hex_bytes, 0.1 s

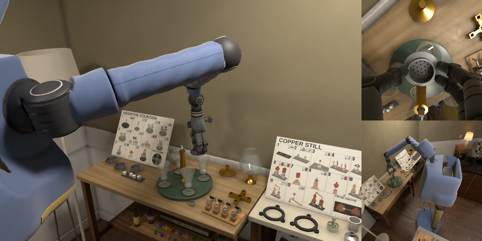R 48 694 1434, 0 100 0, 31 0 -95, 54, tips 0 -38 176, 15 39 178, -15 39 178. Base. Camera 891, -2 35 94, 100 6 0

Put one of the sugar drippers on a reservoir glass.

801805808800800800BDE800800800800800800800800800800800800
